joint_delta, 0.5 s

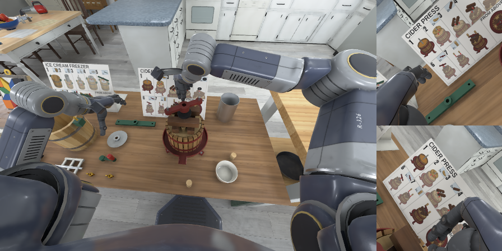R joints 12 104 -85 90 73 -73 57, 498 68 320, 0 0 -100, 91 42 -1, 6, tips 15 35 124, 24 51 126, 6 62 125, -10 40 66, -22 39 60. L joints 88 64 -64 121 67 -88 15, 402 336 264, 0 0 -100, -100 9 0, 96, tips 15 34 109, 21 -126 109, 4 -128 111, -13 -128 107, -30 -122 87. Torso joints 559. Base. Head 5 54. Camera 106 8 670, 58 5 -81, 9 -100 0

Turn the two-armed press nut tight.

R593503525592512497502494t500508500i500500500m500490500r500500500l500500500 L500502502500502499501500t500501499i500500500r500500500l500499500 T499 B500500500 E499500
